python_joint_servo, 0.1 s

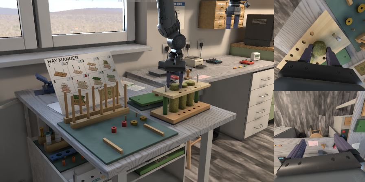R joints 64 73 -85 143 -84 -20 158, 254 -299 1152, 0 0 -100, 0 100 0, 94. L joints 44 67 -110 109 -31 -33 58, 209 348 910, 0 0 -100, 85 53 0, 47. Torso joints 685. Base. Camera -493 1309 1253, 67 -68 -30, -71 -71 0
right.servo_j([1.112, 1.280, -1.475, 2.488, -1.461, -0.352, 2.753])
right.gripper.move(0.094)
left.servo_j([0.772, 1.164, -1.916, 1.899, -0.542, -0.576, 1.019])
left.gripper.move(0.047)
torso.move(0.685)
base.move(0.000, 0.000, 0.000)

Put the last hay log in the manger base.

left.servo_j([0.760, 1.150, -1.918, 1.877, -0.527, -0.572, 1.011])
left.gripper.move(0.036)
